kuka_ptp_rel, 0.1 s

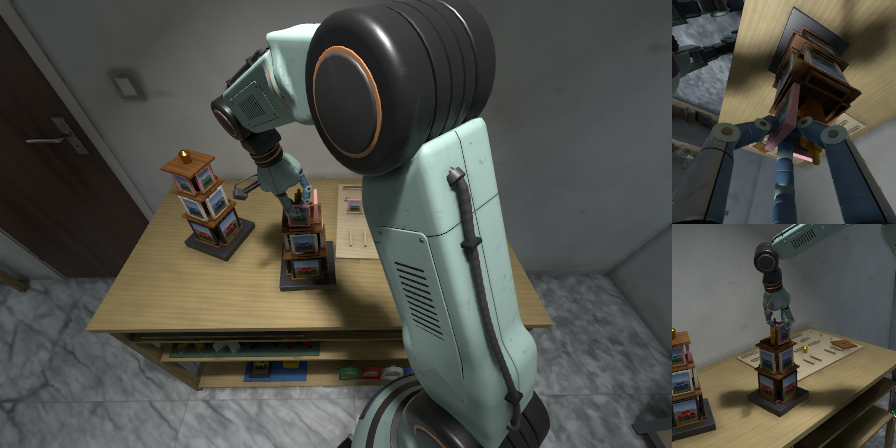R joints -5 21 93 -16 70 45, 477 -27 306, -11 -27 -96, 83 -55 6, 4, tips 0 -15 146, 7 4 144, -5 4 146. Torso joints 312. Base. Head -34 47. Camera 35 166 764, 56 -38 -74, -56 -83 0

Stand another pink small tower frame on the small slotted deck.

PTP_REL {A1 -0.21, A2 0.10, A3 0.07, A4 -0.65, A5 -0.03, A6 0.04}
GRIP(0.0)
